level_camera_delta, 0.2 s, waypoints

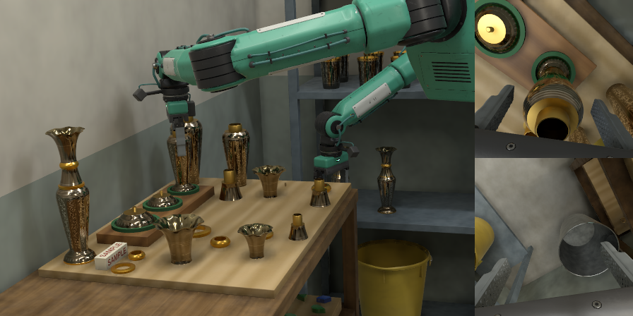R 240 647 2119, 0 100 0, -67 0 -74, 110. L -171 416 1846, 0 100 -1, -16 1 99, 95. Base. Camera 1394, -1 24 97, 100 6 0

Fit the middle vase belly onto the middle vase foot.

R500500500500500500500 L499500500500499501500 B501500500
